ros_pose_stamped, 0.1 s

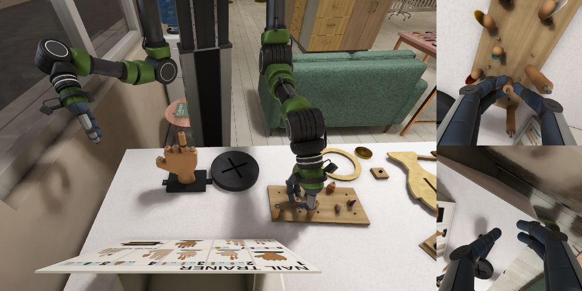R 353 -450 174, 20 7 -98, -92 -33 -21, 25, tips 0 -22 146, 12 21 147, -12 21 147. L 659 95 45, 0 0 -100, 100 1 0, 6, tips 0 13 145, 12 -11 146, -12 -10 146. Camera 920 -194 584, -70 16 -69, 26 97 -3
right_pose: {position: {x: 0.3527, y: -0.4501, z: 0.1742}, orientation: {x: -0.812, y: 0.574, z: -0.060, w: 0.084}}
right_gripper: {position: 0.0255}
right_thumb: {thumb_x: 0.0000, thumb_y: -0.0219, thumb_z: 0.1457}
right_index: {index_x: 0.0115, index_y: 0.0207, index_z: 0.1465}
right_middle: {middle_x: -0.0115, middle_y: 0.0207, middle_z: 0.1465}
left_pose: {position: {x: 0.6592, y: 0.0948, z: 0.0449}, orientation: {x: -0.705, y: -0.709, z: 0.001, w: 0.000}}
left_gripper: {position: 0.0063}
left_thumb: {thumb_x: 0.0000, thumb_y: 0.0132, thumb_z: 0.1449}
left_index: {index_x: 0.0115, index_y: -0.0106, index_z: 0.1461}
left_middle: {middle_x: -0.0115, middle_y: -0.0099, middle_z: 0.1461}

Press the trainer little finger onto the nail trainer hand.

right_pose: {position: {x: 0.3528, y: -0.4501, z: 0.1742}, orientation: {x: -0.812, y: 0.574, z: -0.060, w: 0.084}}
right_gripper: {position: 0.0257}
right_thumb: {thumb_x: 0.0000, thumb_y: -0.0217, thumb_z: 0.1459}
right_index: {index_x: 0.0115, index_y: 0.0206, index_z: 0.1467}
right_middle: {middle_x: -0.0115, middle_y: 0.0206, middle_z: 0.1467}
left_pose: {position: {x: 0.6594, y: 0.0951, z: 0.0491}, orientation: {x: -0.705, y: -0.709, z: 0.001, w: 0.000}}
left_gripper: {position: 0.0000}
left_thumb: {thumb_x: 0.0000, thumb_y: -0.0168, thumb_z: 0.1269}
left_index: {index_x: 0.0115, index_y: 0.0124, index_z: 0.1341}
left_middle: {middle_x: -0.0115, middle_y: 0.0121, middle_z: 0.1341}
